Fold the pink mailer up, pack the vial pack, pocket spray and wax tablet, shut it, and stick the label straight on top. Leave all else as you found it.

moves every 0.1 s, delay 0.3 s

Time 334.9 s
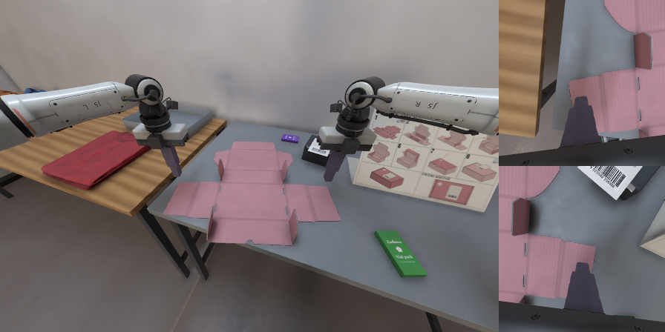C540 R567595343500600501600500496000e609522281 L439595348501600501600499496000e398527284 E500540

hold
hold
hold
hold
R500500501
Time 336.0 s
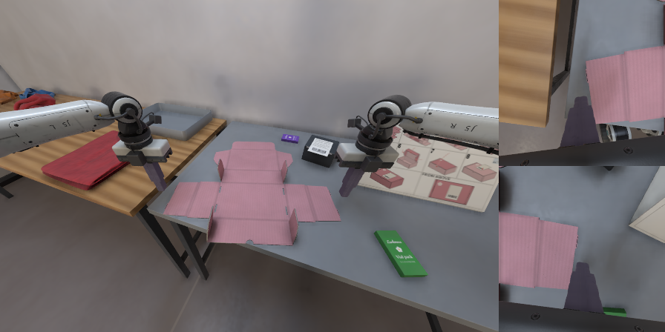C540 R576601335500600500600500496000e618524273 L429601340500600500600500496000e388529277 E500540

R498522500499496500500 L502522500499504500500
R494512500499498500500 L506512499
R490503500501499500500 L510503499501501500500
R492499500508499500500 L508499500507500499500
R495495500515500501500 L506495500514500498500
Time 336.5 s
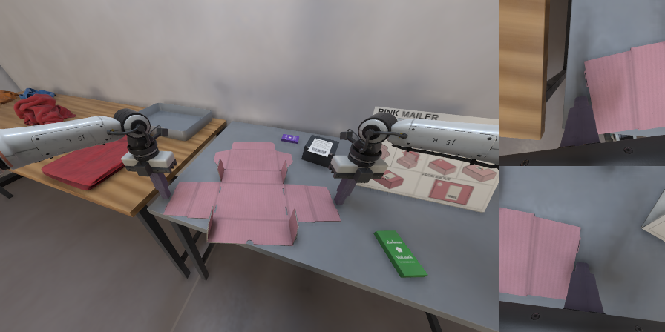C540 R575612334500600498600500501000e617528275 L430612340500600498600500492000e389534278 E500540

R494490500518501502500 L506490500518499497500
R494486500518502502500 L507486500519498497500
R492484500517504501500 L508484499518496497500
R492484500515506501500 L508484499515495497500
R493490500510504502500 L507490499509497498500
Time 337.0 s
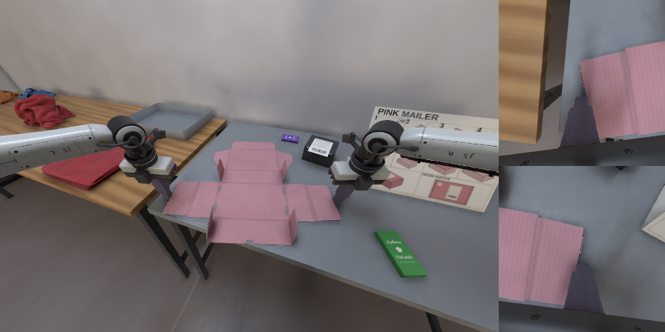C540 R574611335502599517600498500000e622527269 L431611340499599516600502493000e383533272 E500540

R495496500 L505496500
L504500500500500498500
L504500500500500498500
hold
R496499500 L505498500
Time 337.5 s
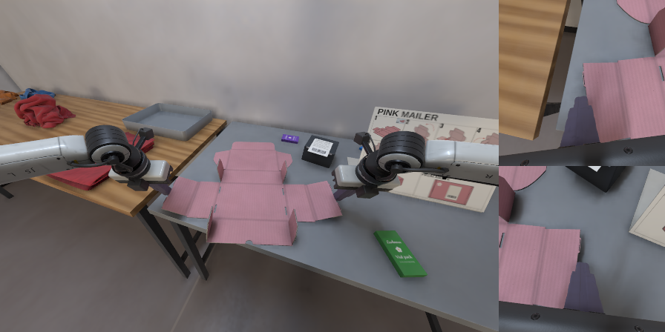C540 R572605335504593538600499492000e626527263 L432605340499593537600502500000e378533265 E500540

R492493500500498504500 L508493500500502495500
R488487501501497508500 L512487499500503492500
R485486501501496510500 L515486499500504490500
R482489501501496510500 L519489499500504490500
R478491500500497508500e499495500 L522491499500503492500
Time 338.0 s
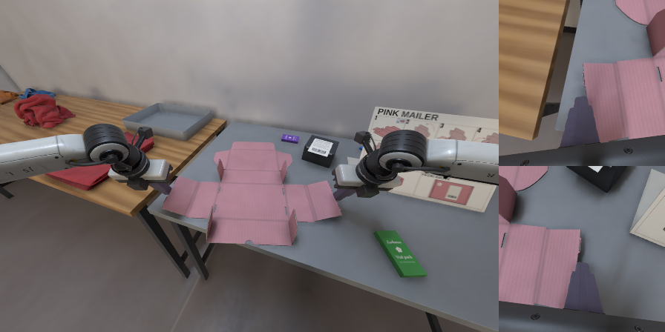C540 R571604334502593537600501493000e627527262 L433604340501593537600499499000e377533264 E500540

R472492500500497506500 L527493499499503494500e505495507
R468493501498496506500 L532494499497505494500
R465491502496494508500 L535491499496506493500
R461487502493494510500 L538487499493505491500
R459483502490496511500 L541483499489504490500
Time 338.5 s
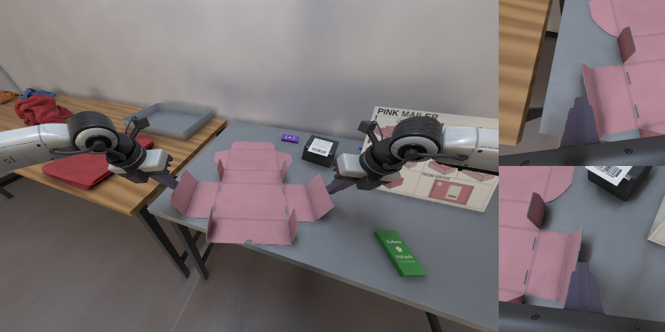C540 R562597335487591538599515499000e627525261 L443597339516592537599485493000e377531264 E500540

R457485503489497511500 L544485499487503490500
R455490503488498510500 L545490498487502491500
R456498502487498510500 L544498498487502491500
R457506502488499510500 L542507499487501491500e528506523
R461515502490500510500e479514520 L539516499489500491500
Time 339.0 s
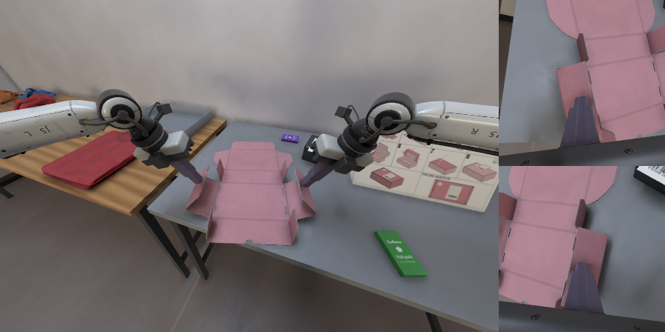C540 R538589336466592520594534503000e616523275 L467589339535592517593466490000e389530278 E500540

R468518502493500509500e483512515 L533518499493500492500
R490501501497500504500e494502505 L510500500497500497500
R513480500499500497500 L487479501499500503500
R524468499500500493500 L476468501501500506500
R526468499500500491500 L473469501501500509500
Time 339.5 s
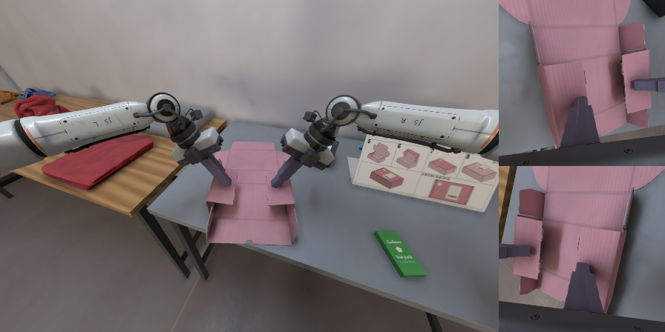C540 R518593337451587502587549497000e606528284 L487593338549587499587451496000e400534286 E500540

R528470499500500489500 L472470502500500511500
R527472499500500489500 L474472501500500512500
R516483499500500492500 L484482500501500508500
R505494500
hold
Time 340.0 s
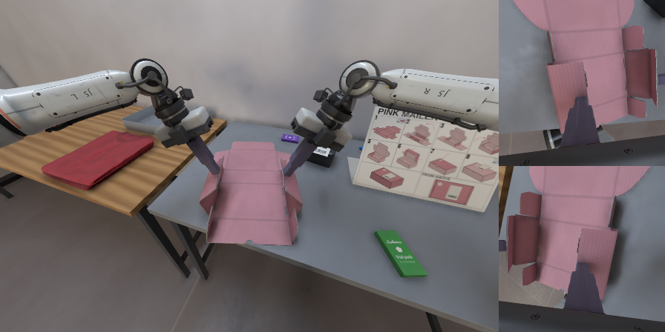C540 R530579336463593501593537497000e607520282 L475579338537593498593463496000e399525285 E500540

hold
R482501503500500492540 L500502481500500501500
R465503507499500484540 L499505461500500502500
R458504508499500482540e434482526 L497505453500500502500
R463509507500500484540 L499505453499500502500
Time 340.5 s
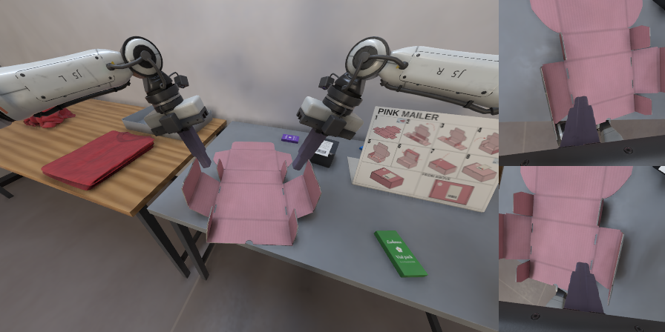C540 R534574336469595501595531497000e606516281 L471574338531595499595469496000e400521284 E500540

R472521506500500488540 L501508454499500502500
R480534505500500493540 L501512455499500502500e485499486
R487545503501500497540 L501517457
R491550502501500499540 L502522459
R494548501501500500531 L503527466
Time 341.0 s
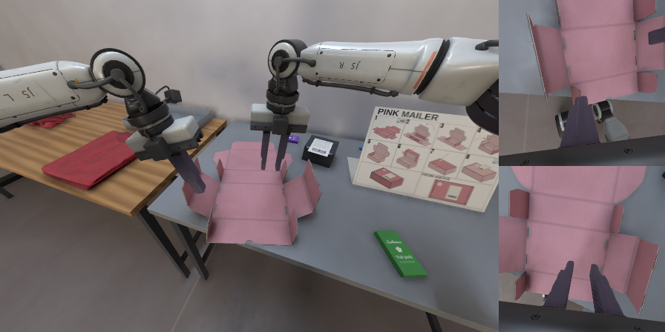C540 R515580340497600499600503496040e575511293 L471578315527596500596473496000e389522276 E500540

R496541501 L503532475
R498533501 L502538487
R499528501 L502540497e500513503
R500523500e498509501 L501526501e502506504
R501517500e498505501 Le500503501
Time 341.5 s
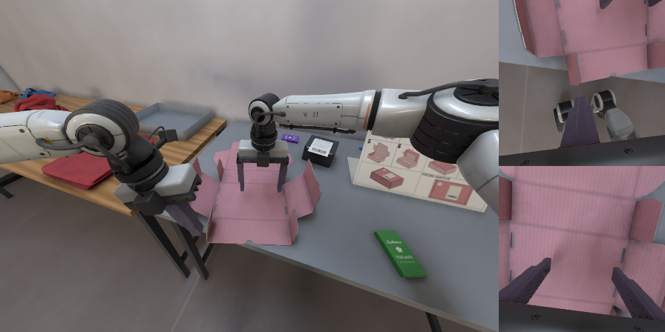C540 R510604341500600500600500496110e569523297 L472591295526597499597474497000e384526271 E500540

R501515500
R501515500499500500500
L500501502
hold
hold
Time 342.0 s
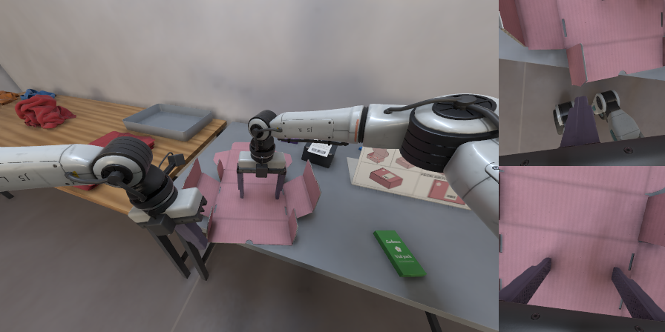C540 R510612342500600501600500496110e568526298 L473602295526597499596474497000e384530273 E500540

L500500501500500500500
L500502506
L501504516
L502502519
L502495515
L501489514
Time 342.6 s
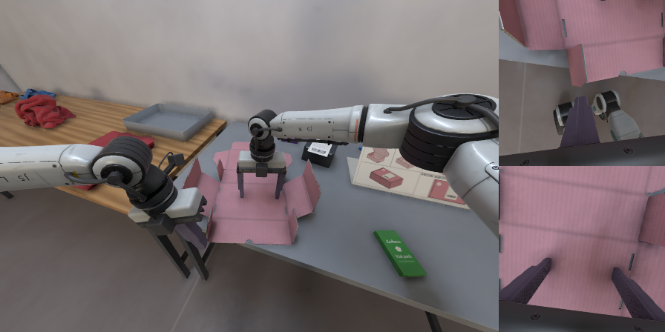C540 R510612342500600500600500496110e568526298 L473602296526597499596474496000e384530273 E500540

L500487518
L500487522
L501488525
L502491528
L502494530
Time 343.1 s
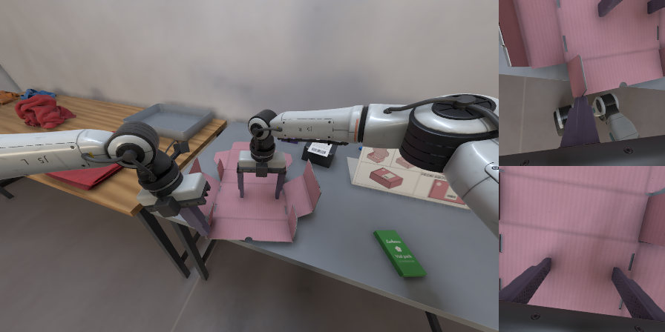C540 R510612342500600501600500496110e568527298 L473599303526597498596474496000e387529276 E500540

L501499532e511497509
L500505531e511499509
L499511529e511502509
L498515525
L496506520502500501500
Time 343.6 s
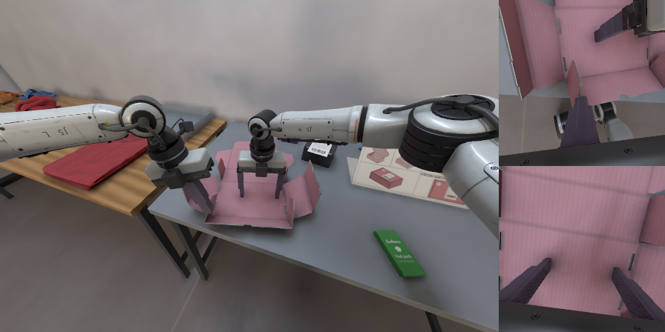C540 R510612342500600501600500495110e568527299 L475592315527596498596473496000e391527280 E500540

L494488516505500501500
L496478524508500501500
L499485537508500500500
L501497547507500500500
L501502551507500500500
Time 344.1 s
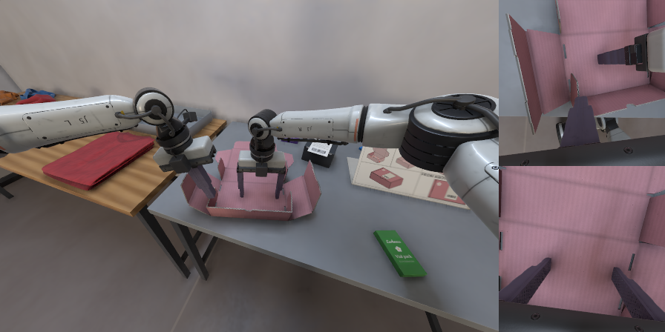C540 R510612342500600501600500495110e568526298 L474590327527596503596473495000e394526282 E500540

L501503551507500500500
L500503551507500500500e521501512
L500504551507500500500
L501503552508499500500
L501507550507499499500
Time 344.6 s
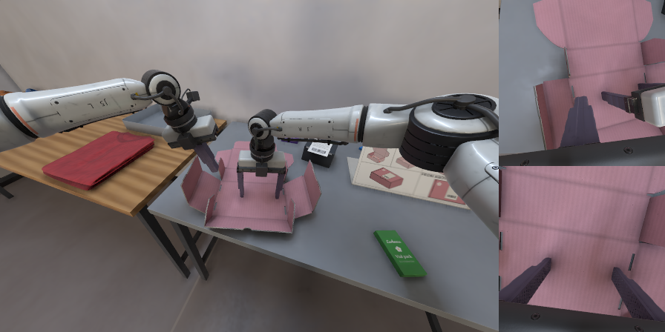C540 R510612342500600501600500495110e568526298 L474586351527595516596475491000e402526288 E500540

L501512546506500499500
L501524536505500500500
L501536522
L500535506
L499522491
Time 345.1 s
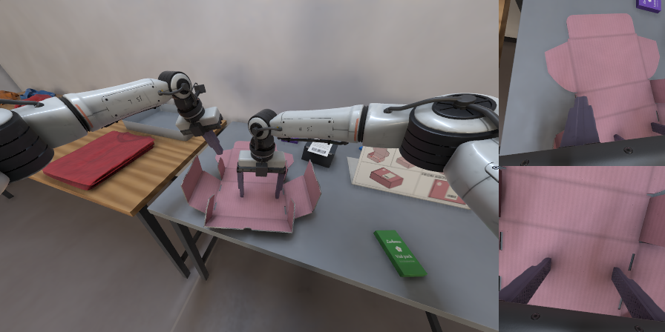C540 R510612342500600501600500495110e568526298 L474590379528592527596475488000e420532296 E500540

L499507485
L499499483
L500496483
L500494481
L501494478
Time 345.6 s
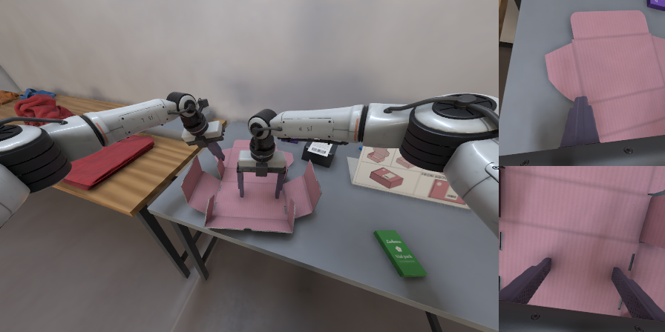C540 R510612342500600500600500496110e568526298 L474600379527591531596475488000e416535295 E500540

L502495476
L502497473
L502499471
L501504471e486493492
L501507473
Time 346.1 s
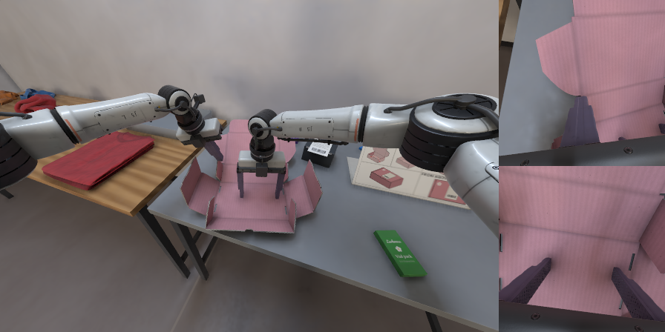C540 R510612342500600500600500497110e568526298 L474593370527591532596475488000e407530290 E500540

L501510475
L500513478
L499515483496500500500
L498518487494500501500
L498518491
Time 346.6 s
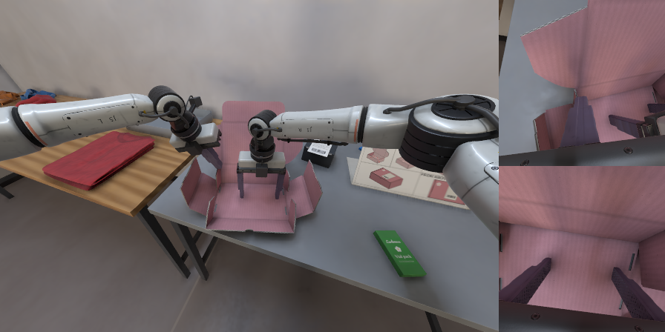C540 R510612342500600501600500497110e568527298 L475592357527591531596475488000e400528287 E500540

L498515496496500501500
hold
hold
R501493499
R502471499499501500460
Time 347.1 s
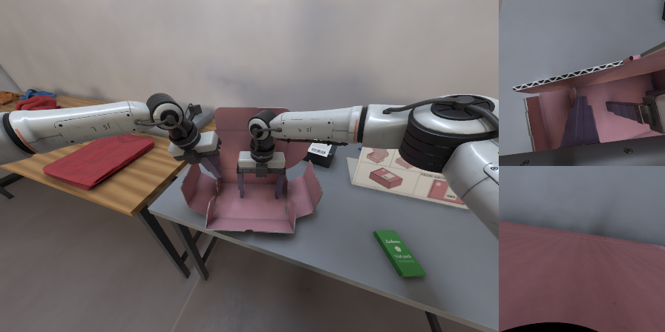C540 R510612342500600501600500497110e568527299 L475595351528592527596474489000e398529286 E500540

R507455496500501501460
R515454490500500500460
R521459486500500500460
R524465481499500501460
R526477474499500503460e539483483
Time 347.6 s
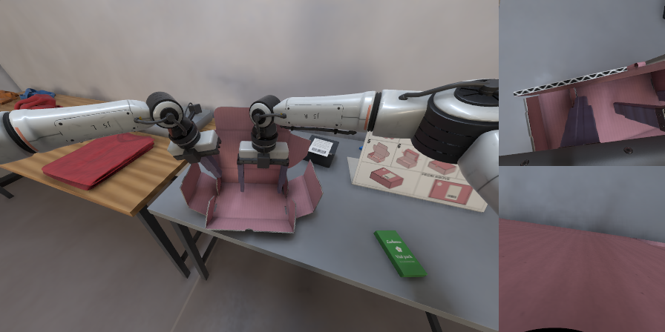C540 R512598339500600500600500496097e574518296 L475594350528593526596474489000e399529285 E500540

R528490468499500504460
R528498464499500504460
R526503465499500505471
R516511478
R506517493
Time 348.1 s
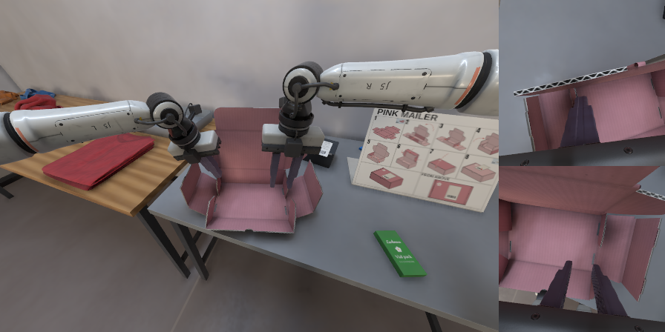C540 R525585327496600501600504496029e591511288 L475595350528593526596474489000e399529285 E500540

R500514506
R500507516
R501506524
R501510529e488505509
R500513528e488505509
